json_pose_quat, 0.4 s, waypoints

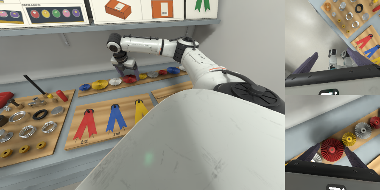R 524 -437 34, 11 -36 -93, -95 -30 0, 109. L 382 198 248, 0 0 -100, 30 -95 0, 128. Base. Head -52 46. Camera 120 -63 414, 43 -55 -72, -78 -62 0
{"right": {"position": [0.524, -0.437, 0.034], "rotation": [0.113, 0.792, -0.581, 0.153], "gripper": 0.109}, "left": {"position": [0.382, 0.198, 0.248], "rotation": [0.002, 0.988, 0.153, -0.001], "gripper": 0.128}, "base": [0.000, 0.000, 0.000], "head": [-0.902, 0.801]}

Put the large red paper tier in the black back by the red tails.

{"right": {"position": [0.523, -0.436, 0.043], "gripper": 0.095}, "left": {"position": [0.382, 0.198, 0.247]}, "head": [-0.901, 0.800]}
